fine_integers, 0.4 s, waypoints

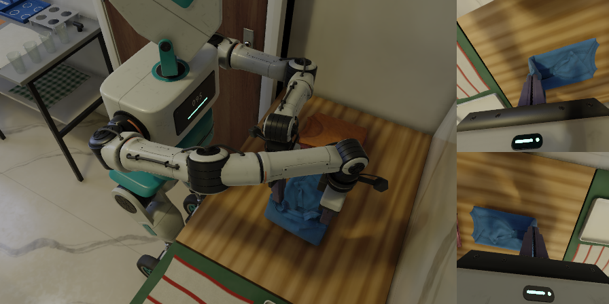R 583 -61 149, 0 0 -100, 2 -100 0, 4. L 444 -63 150, 11 -2 -99, 18 98 0, 2. Base. Camera 606 -618 1013, -32 56 -77, 87 50 -1
58346,-6092,14895,31385,376,19,398,44446,-6268,15039,2793,30160,-146,226,0,0,0

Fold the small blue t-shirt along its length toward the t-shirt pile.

58437,-3316,16209,31362,700,98,630,44579,-3368,16376,1797,30596,97,0,79,-3,3
